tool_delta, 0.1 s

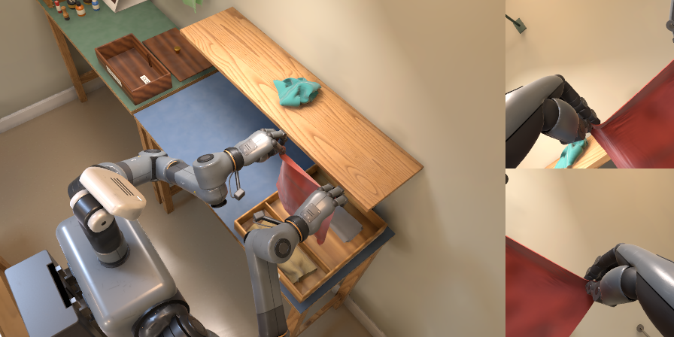R 244 960 570, 56 67 49, 51 -74 44, 0, tips 17 58 118, 25 67 124, 6 68 124, -14 64 121. L 122 957 724, 61 67 42, -55 75 -38, 0, tips 12 -51 119, 24 -49 124, 6 -66 122, -13 -54 121. Base. Camera 2259, 4 82 57, 100 -5 0

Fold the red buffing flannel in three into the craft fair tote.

R499475522500500500500t504516490i499485495m500493498r500499499 L500526520t509481490i498519491m500502499r500500500 B500500500
